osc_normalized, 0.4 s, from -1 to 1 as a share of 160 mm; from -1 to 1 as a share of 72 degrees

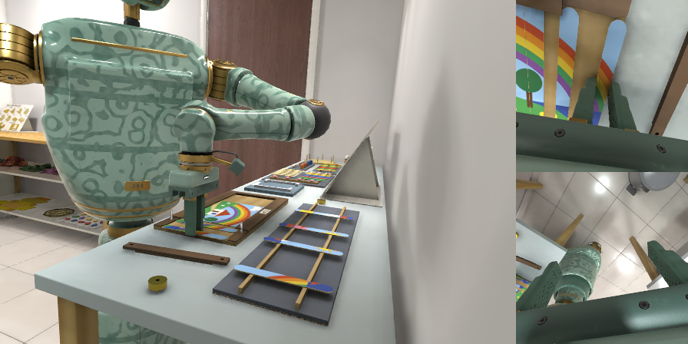R 529 -355 324, 0 0 -100, 0 -100 0, 110. L 364 80 20, 1 -1 -100, 64 -77 1, 17. Base. Camera 946 -106 240, -86 48 -16, 48 87 5

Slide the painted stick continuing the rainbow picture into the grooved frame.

[0.000, 0.000, 0.000, 0.000, 0.000, 0.000, -1.00, -0.003, 0.001, -0.001, 0.000, 0.000, 0.000, 0.42, 0.000, 0.000, 0.000]
